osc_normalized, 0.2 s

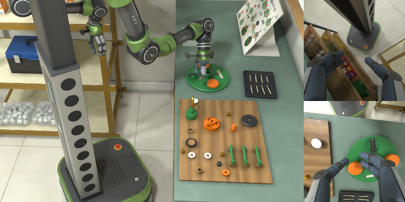R 492 -175 941, -2 6 -100, 35 94 5, 27, tips 0 -22 146, 12 21 146, -12 22 147. L 117 190 962, -10 -39 -91, -24 90 -36, 50, tips 0 34 145, 12 -33 146, -12 -33 146. Base. Camera -351 -1330 2118, 33 64 -69, 89 -46 -1

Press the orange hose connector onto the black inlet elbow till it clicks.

[-0.021, -0.282, -0.009, -0.018, -0.002, -0.135, 0.58, 0.000, 0.000, 0.000, 0.000, 0.000, 0.000, 0.000, 0.000, 0.000, 0.000, 0.000, 0.000, 0.000, 0.000, 0.000, 0.21, 0.000, 0.000, 0.000, 0.000, 0.000, 0.000, 0.000, 0.000, 0.000, 0.000, 0.000, 0.000]
